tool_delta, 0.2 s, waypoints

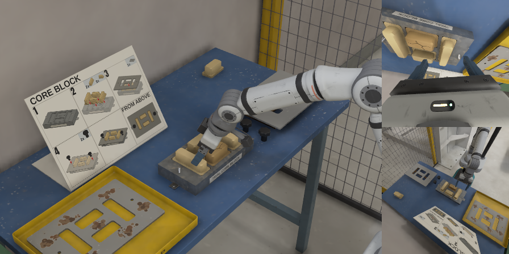R 28 1007 1250, -34 89 30, -41 15 -90, 90. Base. Camera 1124, 0 59 80, 100 1 0

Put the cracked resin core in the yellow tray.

R515447502500495526500 B500500500
